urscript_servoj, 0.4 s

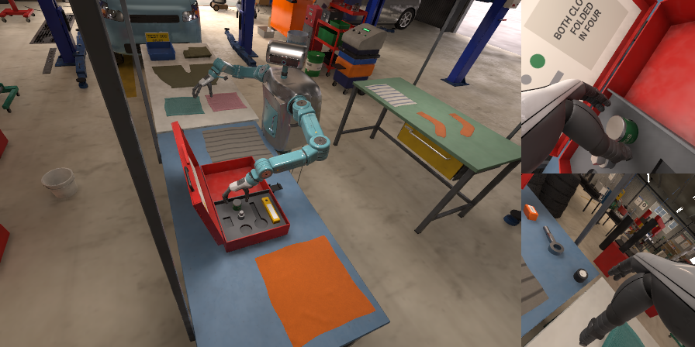R joints 49 65 -22 127 61 -77 31, 500 -290 218, 17 5 -98, 95 26 18, 96, tips 15 -12 123, 21 106 124, 4 106 125. L joints 85 82 -84 85 93 -42 -17, 531 531 106, 6 10 -99, -97 26 -3, 78, tips 15 0 124, 21 -93 126, 4 -93 125. Torso joints 258. Base. Camera 795 1274 1030, -33 -65 -68, -93 37 9
servoj([0.8510, 1.1351, -0.3806, 2.2199, 1.0622, -1.3384, 0.5378]) # right
rq_move(0) # right
set_thumb([0.015, -0.012, 0.123]) # right
set_index([0.021, 0.106, 0.124]) # right
set_middle([0.004, 0.106, 0.125]) # right
servoj([1.4855, 1.4382, -1.4708, 1.4811, 1.6239, -0.7368, -0.2931]) # left
rq_move(48) # left
set_thumb([0.015, 0.000, 0.124]) # left
set_index([0.021, -0.093, 0.126]) # left
set_middle([0.004, -0.093, 0.125]) # left
set_torso([0.258])
set_base([0.000, 0.000, 0.0000])

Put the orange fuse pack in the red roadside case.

servoj([1.5546, 1.4696, -1.3975, 1.6490, 1.5048, -0.8657, -0.0973]) # left
rq_move(47) # left
